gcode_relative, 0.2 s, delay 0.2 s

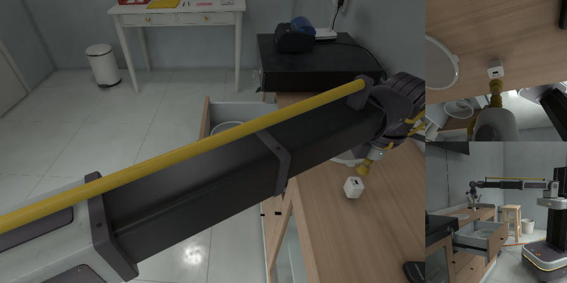R 847 -212 237, 0 0 -100, -71 -71 0, 40. Camera 371 -276 668, 47 57 -67, 75 -66 -4

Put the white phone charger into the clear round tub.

G91 G1 X0.3 Y0.0 Z-17.6 A0.0 B0.0 C0.0 S0.0
